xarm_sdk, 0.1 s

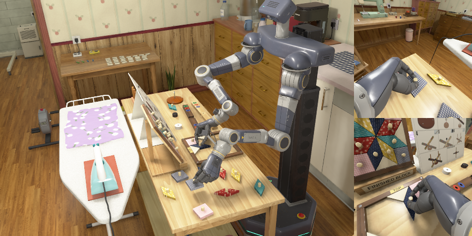R 502 38 42, 41 35 -84, 65 -76 1, 7, tips 14 31 124, 15 61 125, 6 45 62, -10 43 56, -22 42 51. L 645 377 79, 60 -26 -76, -37 -93 2, 2, tips 15 -34 124, 16 -57 125, 7 -45 63, -10 -41 56, -22 -41 51. Base. Camera 1001 1509 1010, -22 -86 -47, -96 29 -7
right.set_servo_cartesian([502.2, 37.9, 41.7, 179.7, -32.6, 40.7])
right.set_gripper_position(61)
right.move_thumb(14.4, 31.1, 123.8)
right.move_index(15.5, 60.7, 125.2)
right.move_middle(6.4, 45.3, 62.3)
right.move_ring(-9.9, 43.2, 55.7)
right.move_little(-21.9, 42.2, 50.9)
left.set_servo_cartesian([645.2, 376.9, 78.8, 178.1, -40.7, -20.6])
left.set_gripper_position(16)
left.move_thumb(14.8, -34.1, 124.2)
left.move_index(15.9, -57.1, 125.4)
left.move_middle(6.6, -44.8, 63.3)
left.move_ring(-10.1, -41.4, 56.5)
left.move_little(-21.6, -41.1, 51.3)
base.move(0.0, 0.0, 0.0)

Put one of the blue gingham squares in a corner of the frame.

right.set_servo_cartesian([501.5, 22.9, 63.1, 179.6, -32.6, 38.2])
right.set_gripper_position(114)
right.move_thumb(14.4, 27.0, 123.8)
right.move_index(14.8, 65.5, 125.1)
right.move_middle(6.5, 44.3, 66.3)
right.move_ring(-9.9, 42.2, 59.7)
right.move_little(-21.9, 41.2, 53.9)
left.set_servo_cartesian([623.0, 331.9, 82.7, 176.8, -40.2, -20.8])
left.set_gripper_position(0)
left.move_thumb(16.1, -48.2, 119.8)
left.move_index(17.9, -43.4, 120.3)
left.move_middle(6.6, -45.0, 63.1)
left.move_ring(-10.1, -43.4, 55.5)
left.move_little(-21.6, -42.1, 51.3)
